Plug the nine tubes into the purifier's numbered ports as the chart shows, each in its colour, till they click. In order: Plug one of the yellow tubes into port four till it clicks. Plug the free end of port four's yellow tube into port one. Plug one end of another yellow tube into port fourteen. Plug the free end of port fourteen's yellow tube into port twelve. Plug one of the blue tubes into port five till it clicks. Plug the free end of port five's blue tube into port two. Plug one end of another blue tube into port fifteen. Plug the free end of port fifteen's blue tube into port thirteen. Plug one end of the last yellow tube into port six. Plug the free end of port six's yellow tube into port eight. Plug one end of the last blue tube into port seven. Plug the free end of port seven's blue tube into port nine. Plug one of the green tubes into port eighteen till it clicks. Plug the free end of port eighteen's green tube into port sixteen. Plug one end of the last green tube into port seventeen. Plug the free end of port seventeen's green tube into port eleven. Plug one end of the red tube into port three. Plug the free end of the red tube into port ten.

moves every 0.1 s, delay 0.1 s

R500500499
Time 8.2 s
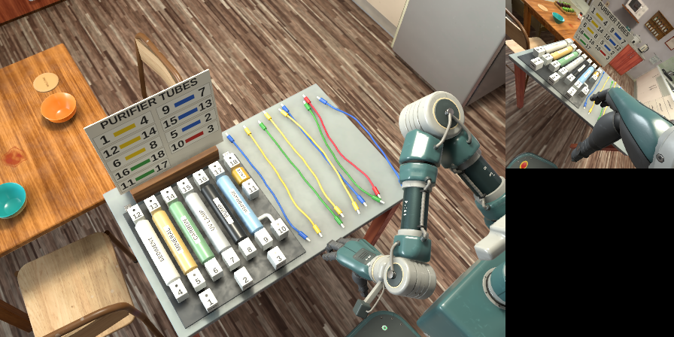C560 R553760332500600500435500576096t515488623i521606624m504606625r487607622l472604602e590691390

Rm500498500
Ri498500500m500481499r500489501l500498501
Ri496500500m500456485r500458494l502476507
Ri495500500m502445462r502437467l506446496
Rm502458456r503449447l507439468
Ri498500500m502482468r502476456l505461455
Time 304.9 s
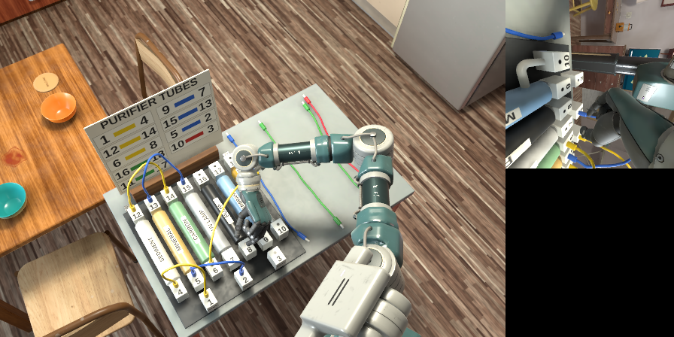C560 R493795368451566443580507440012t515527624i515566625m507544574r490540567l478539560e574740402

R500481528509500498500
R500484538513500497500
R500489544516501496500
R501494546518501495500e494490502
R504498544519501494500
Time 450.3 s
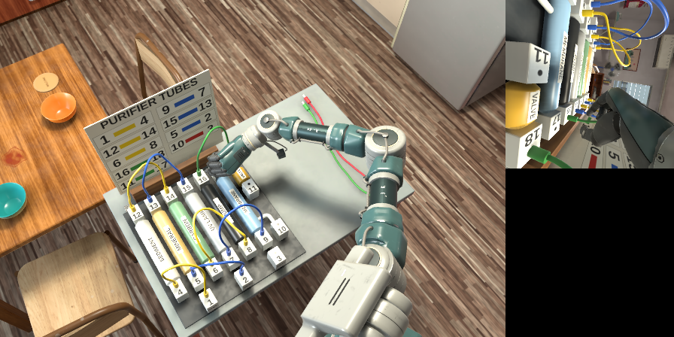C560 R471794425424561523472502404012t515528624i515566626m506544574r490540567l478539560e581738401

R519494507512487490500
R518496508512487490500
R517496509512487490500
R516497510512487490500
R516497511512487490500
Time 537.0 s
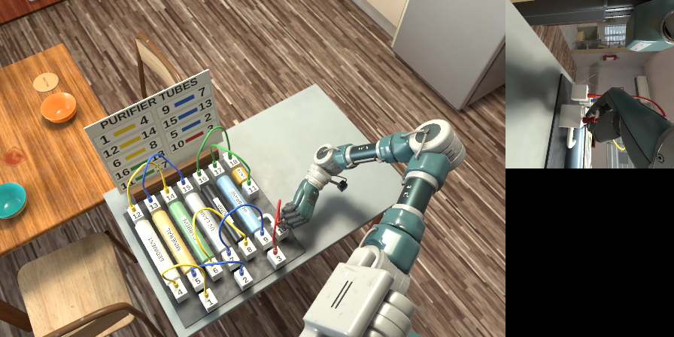C560 R520806385423562482505478403000t507543621i516561625m506545563r490543556l478542551e603722393

hold
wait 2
R497507502
hold
R497507502
hold
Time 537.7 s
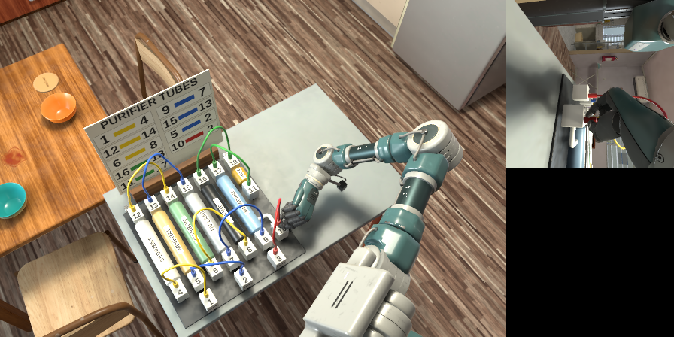C560 R520807385424562482505477403000t510550619i516560625m506545563r490543556l478542551e603723393

Rt510526484
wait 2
R498501500
R500497499
R500497499
R499497499
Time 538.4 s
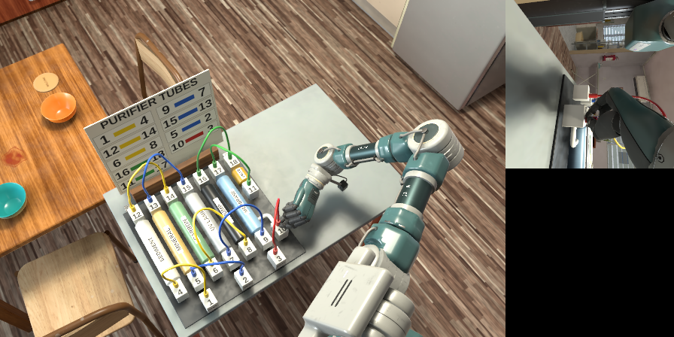C560 R520807385424563482505478403000t511549619i517559625m506545563r490543556l478542551e603722393

hold
hold
hold
hold
R499499499t508523485i507462477r500499501l500500501
R500500499t506508496i503478490m500500503r500498503
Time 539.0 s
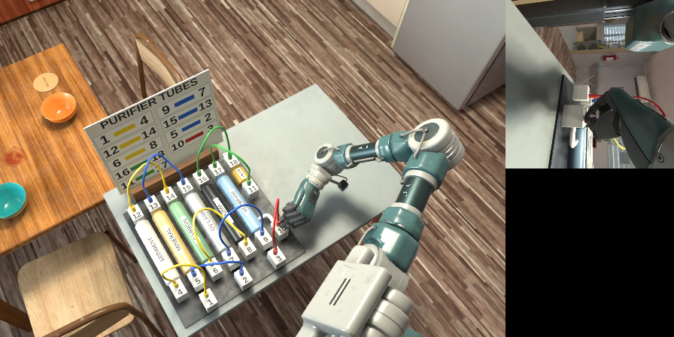C560 R520807385424563482504478403000t511549619i517559625m506545563r490543556l478542551e603721393

Rt504488503i499498498m500497507r500497508l501498504
Rt503481505i498507501m500499506r500499505l501497507
Rt503480504i498510501m500500506r500499503
R499500500t502486503i498510501m500501504r500500502
Rt503489502i499504500m500500502l500500502
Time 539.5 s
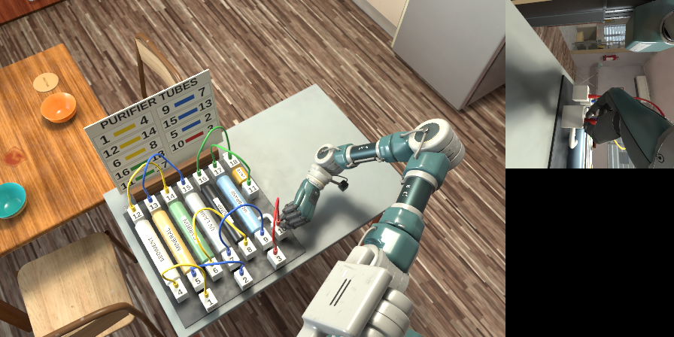C560 R520807385424562483505478402006t513533623i516564625m506544571r490541562l479539558e603721393

R500500499501500500500t503493502i499500500m500500502r500500502
R498498497505500500500t503493502m500500502r500500502
R496496495510500501500t503494501r500500502
R495494493513500502500t502498501i500499500
R496493493513500502500t500502500
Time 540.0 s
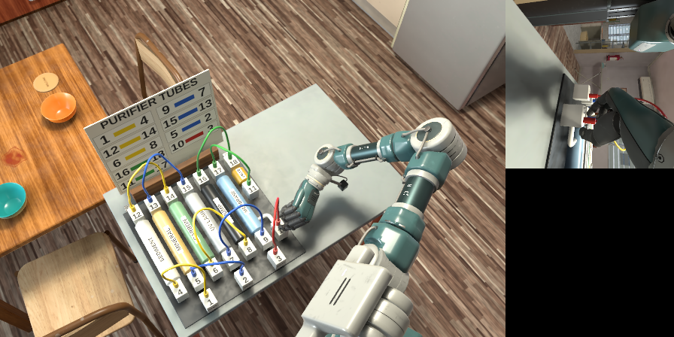C560 R519806384423563488505487401015t516524625i515566625m507544574r490540565l478539559e605718391

R498495495508500501500t499504499
Rt498504499
Rt499503499
Rt499503500i500497500
Rt500505500i501495500
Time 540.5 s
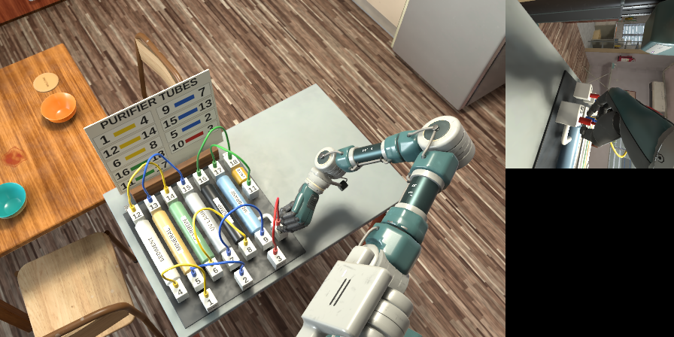C560 R519804383423563494505497400011t515528624i515565625m507544574r490540566l478539559e606715390

Ri501495500
Rt500505500i501495500
Rt500504500i500495500
Rt500505500i500495500
Rt501508497i501492497
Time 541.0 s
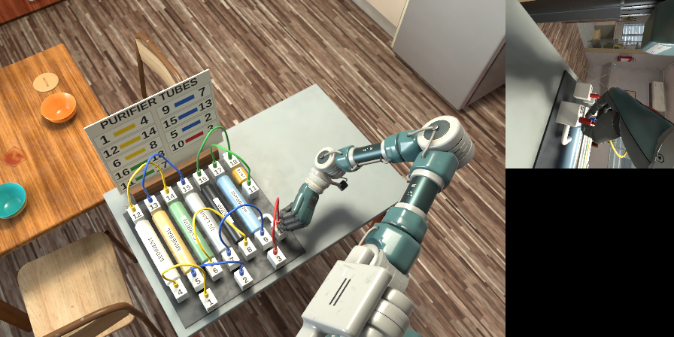C560 R519804383423563494505496400003t515533625i516559626m507544574r490540566l478539559e606715390

Rt503524490i505476489m500500497r500500498l501500498
Rt505538479i508464477r500500497
Rt506542476i509461474m500500497l501500497
Ri509460474m500500497r500500497
R500499499501500500500m500500497r500500497l501500497
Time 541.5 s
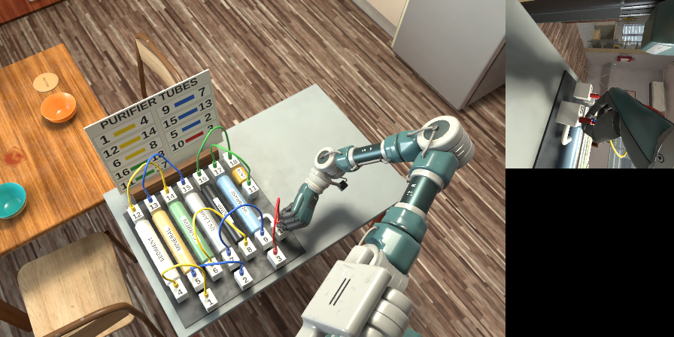C560 R518805383423563494505496400000t515536624i516557625m507544571r490540563l479539557e606716390

Rm500500497
Ri509460473m500500497r500500497l500500498
Rm500500497l500500498
hold
R500501499m500500497r500501498l500501498
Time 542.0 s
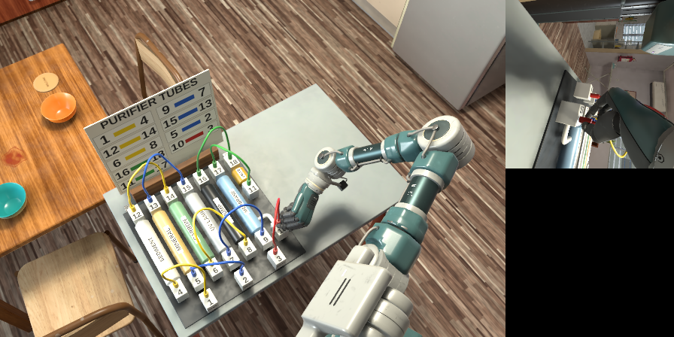C560 R518805383423563494505497400000t515536624i516557625m507544566r490540559l479539553e606715390

R500503500
R501505501
R501507502m500501498r499501499l500501499
R500507502500500499500
Rt507538478i510458472l500501499
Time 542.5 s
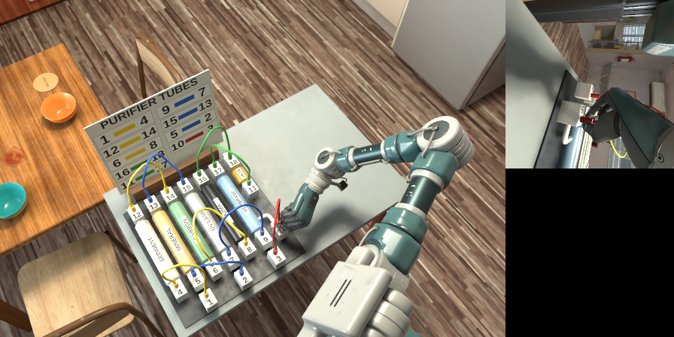C560 R519805384422562494505497400000t514538623i516559625m507545563r490541557l478541551e606716391

R500506502i510457472r500501499
hold
hold
hold
R500501500
R500497499t508536479r500501499
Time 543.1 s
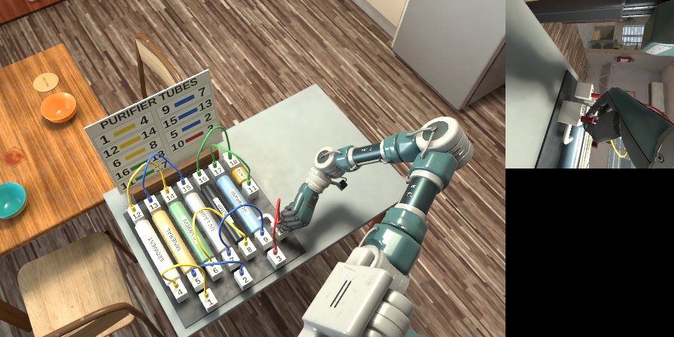C560 R519805384422563494505496400000t513539623i516559625m507545563r490542556l478541551e606716391

R500497499
hold
R500498499
hold
hold
hold
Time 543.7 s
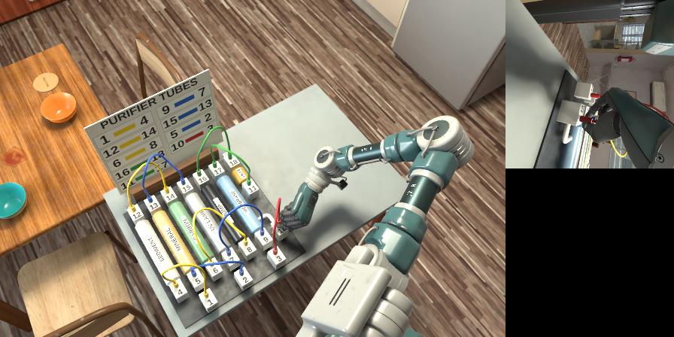C560 R518805384423563494505497400000t515538623i516559625m507545563r490543556l478541551e606716391

R500499499t504529486i507465481
R500500499t501510497i502487496
Rt500499500i500501500
Ri500502500
Rt500499499i500502499
R502499499t500501500i500499500
